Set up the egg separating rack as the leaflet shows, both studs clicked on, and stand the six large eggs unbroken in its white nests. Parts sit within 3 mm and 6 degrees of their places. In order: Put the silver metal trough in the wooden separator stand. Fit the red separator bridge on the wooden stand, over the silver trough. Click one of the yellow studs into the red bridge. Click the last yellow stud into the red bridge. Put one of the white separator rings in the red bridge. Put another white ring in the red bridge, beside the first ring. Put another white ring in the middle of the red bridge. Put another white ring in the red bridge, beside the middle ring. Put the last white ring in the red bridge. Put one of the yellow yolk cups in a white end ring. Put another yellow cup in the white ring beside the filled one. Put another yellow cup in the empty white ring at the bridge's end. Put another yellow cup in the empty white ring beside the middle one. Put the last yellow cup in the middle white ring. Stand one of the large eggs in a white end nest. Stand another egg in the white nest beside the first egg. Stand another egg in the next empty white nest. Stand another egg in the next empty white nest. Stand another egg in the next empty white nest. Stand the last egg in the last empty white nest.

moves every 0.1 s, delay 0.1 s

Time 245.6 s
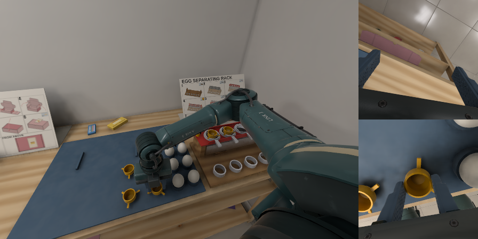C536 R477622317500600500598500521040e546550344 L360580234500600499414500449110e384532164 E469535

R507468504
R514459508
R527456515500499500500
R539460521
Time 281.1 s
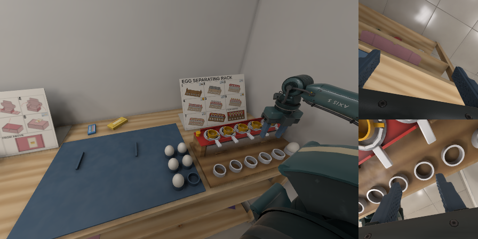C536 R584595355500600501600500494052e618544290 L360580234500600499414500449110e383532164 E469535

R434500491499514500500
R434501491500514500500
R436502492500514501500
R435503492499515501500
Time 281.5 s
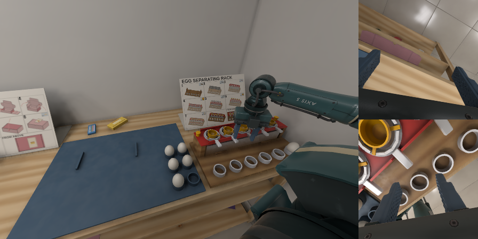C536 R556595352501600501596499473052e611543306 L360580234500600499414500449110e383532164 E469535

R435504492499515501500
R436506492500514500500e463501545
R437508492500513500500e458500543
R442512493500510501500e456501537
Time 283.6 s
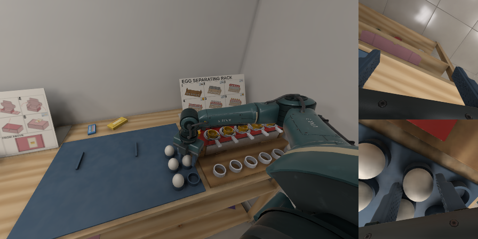C536 R507621345500600500584500445052e580553335 L360580234500600499414500449110e383532164 E469535

R500502500
hold
hold
R500499500500500500497
hold
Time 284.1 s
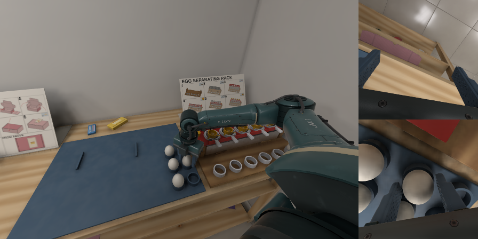C536 R507622345500600500584500445052e579553335 L360580234500600499414500449110e383532164 E469535

R500500500500500500497
R500501500500500500497
R500500500500500500497
R500500500500500500497
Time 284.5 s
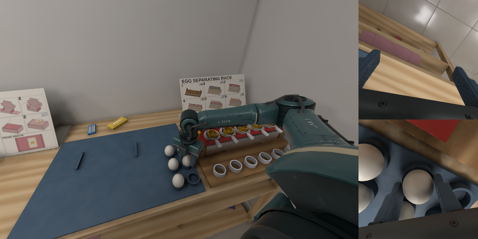C536 R507622345500600500584500445045e579553335 L360580234500600499414500449110e383532164 E469535

R500500500500500500497
R500500500500500500497
hold
R500500500500500500497
R500500500500500500497
R500500500500500500497
hold
R500500500500500500497
hold
R500498500
R500490500
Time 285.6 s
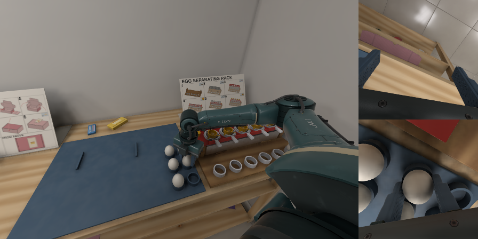C536 R507621345500600500584500445042e580553335 L360580234500600499414500449110e383532164 E469535

R500479500
R503465500
R510454501
R524450503e523480488
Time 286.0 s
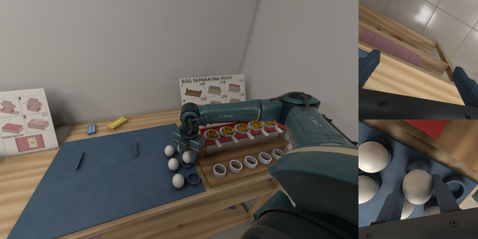C536 R508609345500600500584500445042e583548334 L360580234500600499414500449110e384532163 E469535

R537454504
R550465505
R559478506
R564489506
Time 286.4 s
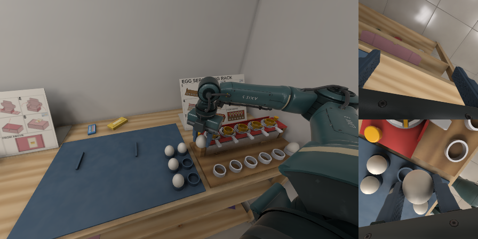C536 R530591347500600500583500445042e600543321 L360580234500600499414500449110e383532164 E469535

R565496506
R566501507
R565503507
R565504507e521502458
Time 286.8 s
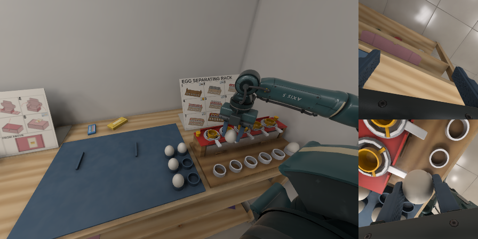C536 R555590350500600500584500445042e614543300 L360580234500600499414500449110e383532164 E469535

R565505507e517503461
R565508506e512503466
R564511507e509501472
R563516507e506500478
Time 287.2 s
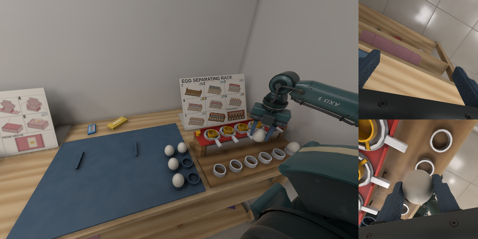C536 R588593353500600500583500445042e620544285 L360579234500600499414500449110e383532164 E469535

R559521506e504500485
R551529505e502502491 Le500500499
R539533505501500500500
R522530503
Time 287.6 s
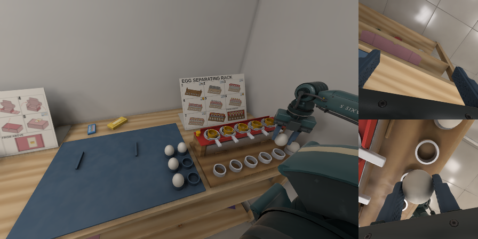C536 R609604354500600500583500445042e621545281 L360580234500600500414500449110e383532164 E469535

R508524501
R501513501
hold
hold
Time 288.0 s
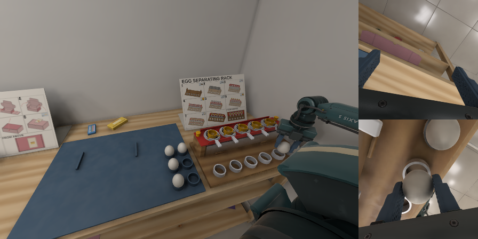C536 R613613355500600500584500445042e621544281 L360580234500600499414500449110e383532164 E469535

hold
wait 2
R500501500
R499506501
R498510502
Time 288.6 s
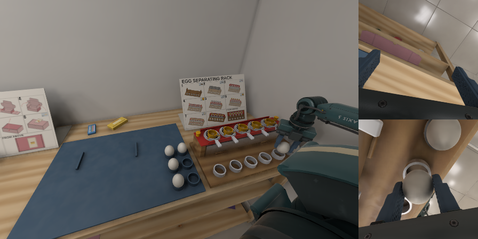C536 R613614355500600500584500445042e620544282 L360580234500600499414500449110e383533164 E469535

R499510501
R500509500
R500508500
R500507500
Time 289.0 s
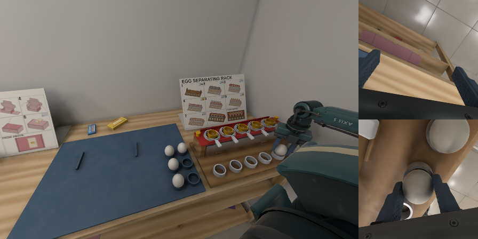C536 R612618355500600500584500445042e620544283 L360580234500600499414500449110e383532164 E469535

R500504500
R500502500
hold
hold
R500500501500500500510
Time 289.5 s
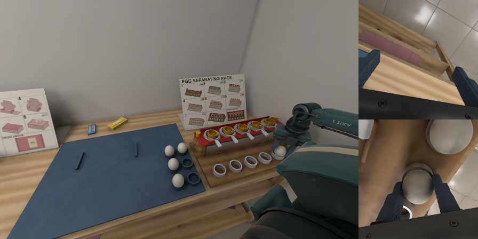C536 R612619355500600500584500445042e620544283 L360580234500600499414500449110e383532164 E469535

hold
hold
hold
R500499500
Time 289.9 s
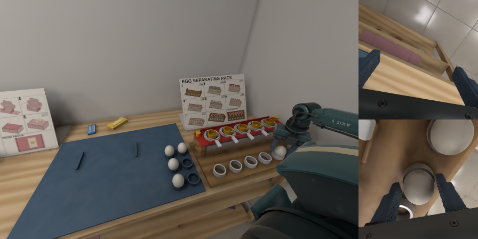C536 R612619355500600500584500445052e620544283 L360580234500600499414500449110e383532164 E469535

R500494500
R500487500e501502495
R500479499e501503495 Le501497499
R498472500
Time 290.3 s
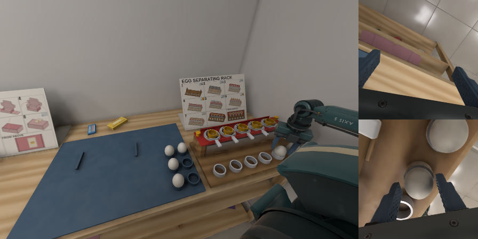C536 R612612355500600500584500445052e620545282 L360580234500600499414500449110e383532164 E469535

R486465501
R471462502
R456469503
R446478504e494502519
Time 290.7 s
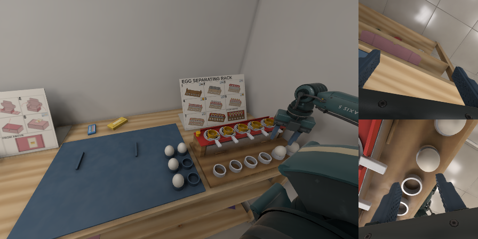C536 R600598356500600501584501445052e620544284 L360580234500600499414500449110e383532164 E469535

R443487504
R441491504
R441495504
R441497504
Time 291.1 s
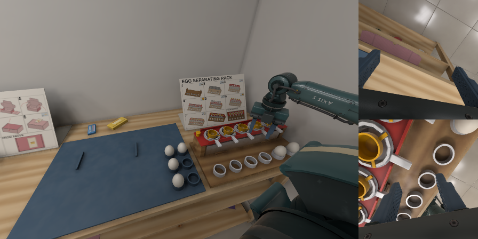C536 R574593358500600501583500445052e616544296 L360580234500600499414500449110e383532164 E469535

R440499504
R440500504
R441500505
R441501504
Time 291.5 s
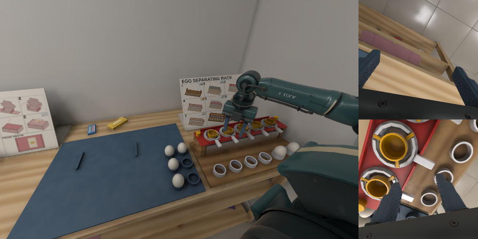C536 R548593360500600500583500445052e606544314 L360580234500600499414500449110e383532164 E469535

R440503504e464498539 Le500500500
R440505505500500500500e460497538
R441507505
R443511504
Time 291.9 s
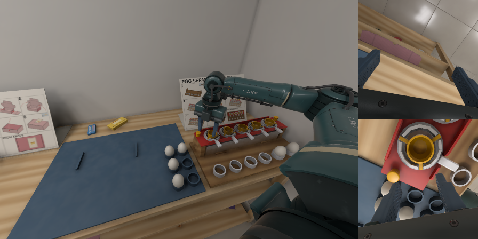C536 R518596363500600500583500445052e589544330 L360580234500600499414500449110e383532164 E469535

R449515503
R459518503
R474518502
R488516501
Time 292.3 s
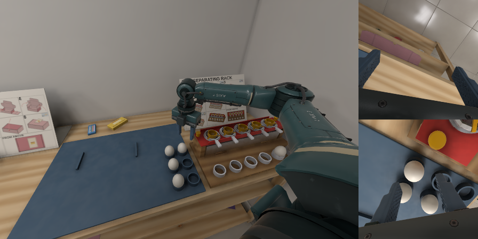C536 R503603364500600500583500445052e573546339 L360580234500600499414500449110e384532164 E469535

R496510500
hold
hold
hold
hold
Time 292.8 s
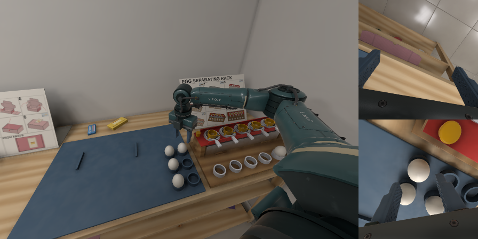C536 R502605364500600500583500445052e572547339 L360580234500600499414500449110e383532164 E469535

hold
R500501500
R500509499
R499519498
R499527498
R500530499e496507501
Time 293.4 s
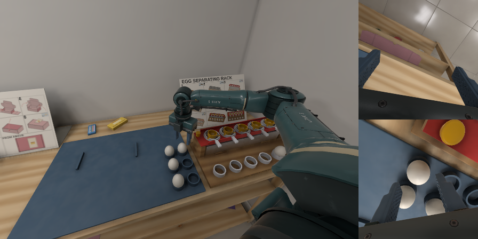C536 R501613363500600500584500445052e572550339 L360580234500600499414500449110e383532164 E469535

R500525500
R500516500
R500510500
R500505500
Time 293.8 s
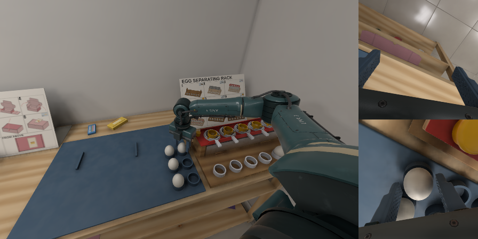C536 R502621363500600500584500445052e571552339 L360580234500600499414500449110e383532164 E469535

hold
hold
R500500500500500500497
hold
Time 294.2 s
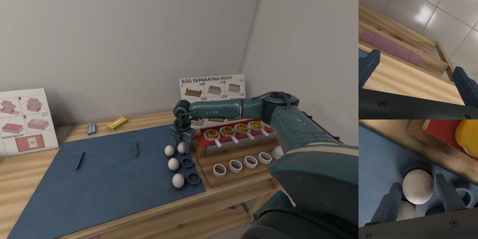C536 R501621363500600500584500445049e571552339 L360580234500600499414500449110e383532164 E469535

R500500500500500500497
R500500500500500500497
R500500500500500500497
R500500500500500500497
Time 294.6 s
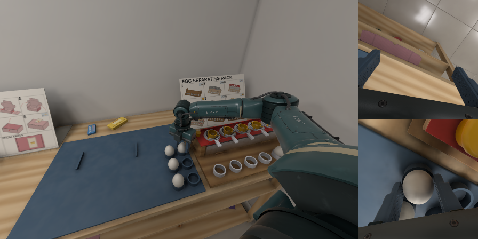C536 R501621363500600500584500445043e571552339 L360580234500600499414500449110e383532164 E469535

R500500500500500500497
R500500500500500500497
hold
R500500500500500500497
R500500500500500500497
R500500500500500500497
hold
R500500500500500500497
hold
R500498500
R500490500
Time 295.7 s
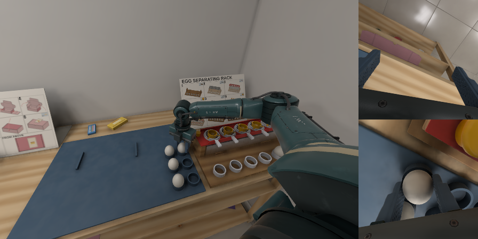C536 R502621363500600500583500445042e571552339 L360580234500600499414500449110e383532163 E469535

R500479500
R502466500
R506455500
R515449498
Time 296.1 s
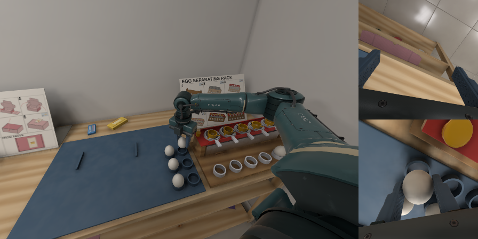C536 R503607363500600501583500445042e574547338 L360580234500600499414500449110e383532164 E469535

R526448496
R539457495
R550470493
R557483492
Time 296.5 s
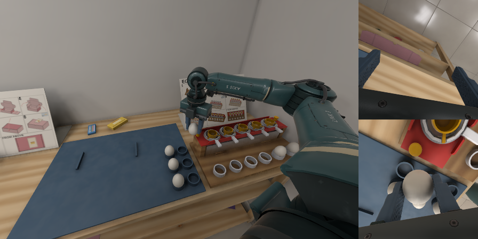C536 R519588361500600501583501445042e588542331 L360580234500600499414500449110e383532164 E469535

R561493492
R563499492
R562503492
R561505491
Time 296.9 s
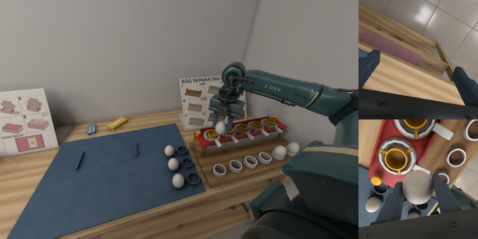C536 R550587356500600501583501445042e607543313 L360580234500600499414500449110e383532164 E469535

R562507491
R561510492e523505455 Le500499500
R560515492
R556521493
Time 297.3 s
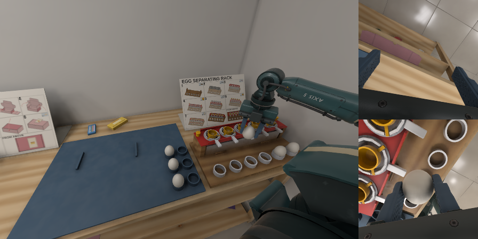C536 R574592353500600500583501445042e617545292 L360580234500600499414500449110e383532164 E469535

R552527493
R542534494e505502474
R529538496e503502485
R515532498e501500494
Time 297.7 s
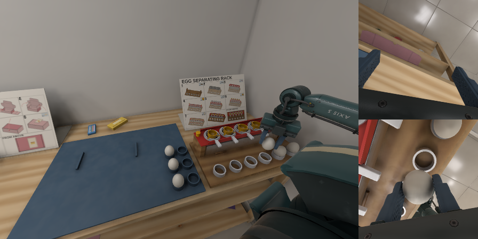C536 R592607350500600500583500445042e620545281 L360580234500600499414500449110e383532164 E469535

R506523499
R501511500
hold
hold
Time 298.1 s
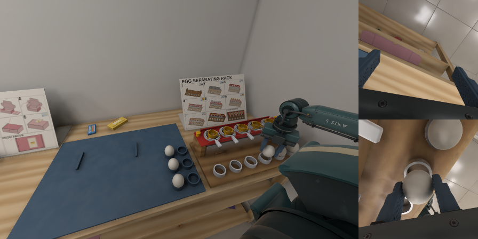C536 R594613350500600500583500445042e621545281 L360580234500600499414500449110e383532164 E469535

hold
R500500500
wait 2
R500501500
R500505500
R500510501
R500511501
